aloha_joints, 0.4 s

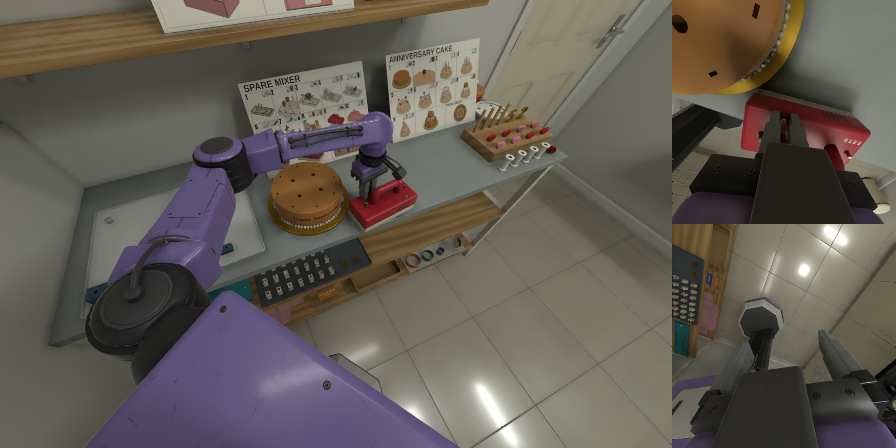R joints 162 74 57 118 8 -152 110, 341 -319 375, 0 0 -100, 0 -100 0, 94. L joints 82 39 94 80 -62 -107 141, 585 214 81, 0 0 -100, 92 -40 0, 14. Torso joints 780. Base. Head 31 55. Camera 112 37 625, 49 29 -82, 52 -86 0
[1.434, 0.688, 1.643, 1.390, -1.078, -1.864, 2.453, 0.15, 2.832, 1.287, 1.003, 2.057, 0.144, -2.652, 1.914, 1.00, 0.780, 0.000, 0.000, 0.000, 0.542, 0.962]

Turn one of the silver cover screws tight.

[1.433, 0.686, 1.643, 1.387, -1.078, -1.864, 2.444, 0.00, 2.831, 1.286, 1.003, 2.056, 0.143, -2.652, 1.913, 1.00, 0.780, 0.000, 0.000, 0.000, 0.539, 0.962]
